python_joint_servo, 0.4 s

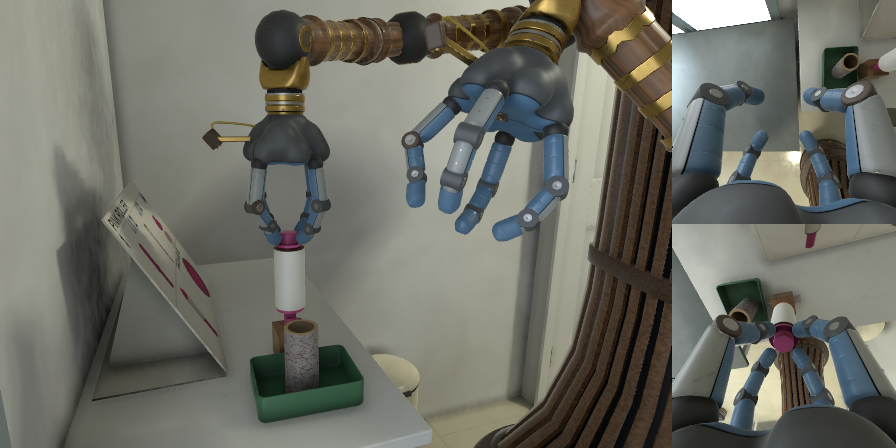R joints -16 82 -93 42 87 -82 -172, 744 257 223, 0 0 -100, -63 -77 0, 39, tips 0 -30 179, 29 0 179, 0 29 179, -29 0 179. L joints 88 34 -72 138 27 -115 155, 544 482 301, 43 22 -88, 78 -57 24, 78, tips 0 49 179, 48 0 179, 0 -49 178, -49 0 179. Torso joints 501. Camera 699 944 394, -4 -97 -23, -100 4 0
right.servo_j([-0.288, 1.436, -1.625, 0.737, 1.516, -1.433, -2.994])
right.gripper.move(0.039)
right.move_thumb(0.000, -0.030, 0.179)
right.move_index(0.029, 0.000, 0.179)
right.move_middle(0.000, 0.029, 0.179)
right.move_ring(-0.029, 0.000, 0.179)
left.servo_j([1.538, 0.596, -1.249, 2.408, 0.476, -2.011, 2.705])
left.gripper.move(0.078)
left.move_thumb(0.000, 0.049, 0.179)
left.move_index(0.048, 0.000, 0.179)
left.move_middle(0.000, -0.049, 0.178)
left.move_ring(-0.049, 0.000, 0.179)
torso.move(0.501)

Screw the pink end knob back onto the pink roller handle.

right.servo_j([-0.290, 1.440, -1.632, 0.730, 1.527, -1.430, -2.996])
right.gripper.move(0.031)
right.move_thumb(0.000, -0.025, 0.179)
right.move_index(0.024, 0.000, 0.179)
right.move_middle(0.000, 0.024, 0.179)
right.move_ring(-0.024, 0.000, 0.179)
left.servo_j([1.540, 0.594, -1.251, 2.407, 0.474, -2.010, 2.704])
left.move_index(0.049, 0.000, 0.179)
